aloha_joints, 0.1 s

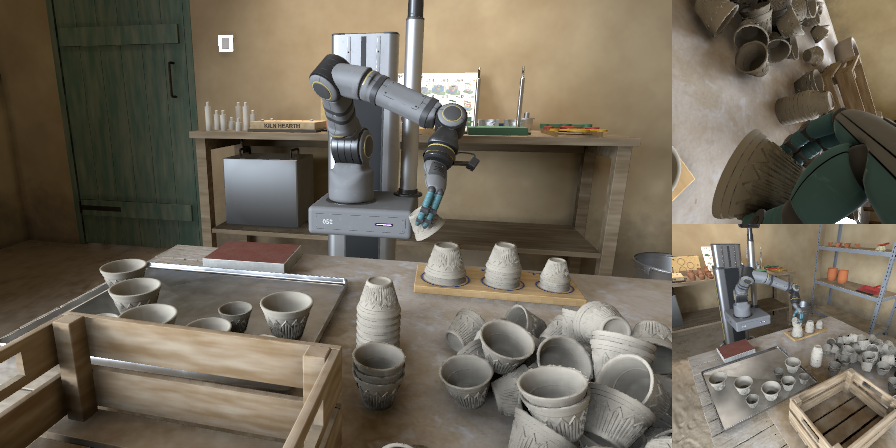R joints 14 45 73 105 93 -77 -101, 456 224 157, -2 -32 -95, 100 4 -4, 48, tips 13 7 105, 17 69 105, 3 66 105. Torso joints 243. Base. Camera 1384 247 379, -95 -21 -25, -22 98 0
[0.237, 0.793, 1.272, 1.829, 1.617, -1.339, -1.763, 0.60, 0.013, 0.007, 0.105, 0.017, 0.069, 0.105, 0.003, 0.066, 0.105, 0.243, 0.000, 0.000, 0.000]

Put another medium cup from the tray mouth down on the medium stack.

[-0.118, 0.865, 1.162, 1.670, 1.489, -1.478, -2.022, 0.42, 0.014, 0.021, 0.104, 0.018, 0.060, 0.104, 0.003, 0.060, 0.104, 0.242, 0.000, 0.000, 0.000]
